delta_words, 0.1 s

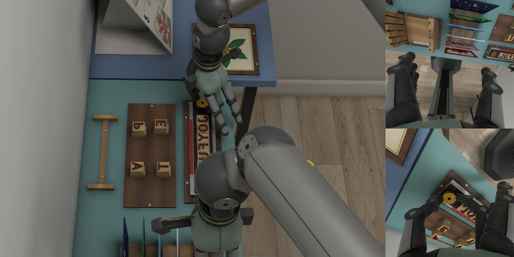R 80 1178 844, -1 100 0, 71 1 -71, 22, tips 0 -21 144, 23 93 137, 0 18 146, -23 91 138. L 76 963 397, 0 100 0, -9 0 100, 126, tips 0 76 145, 23 -74 147, 0 -74 147, -23 -74 147. Base. Camera 1214, 4 84 55, 100 -5 0

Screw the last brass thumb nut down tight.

R up 1 ccw 6t500499500i500505497m500500499r500504496 L right 0 tipaway 0 B500500500
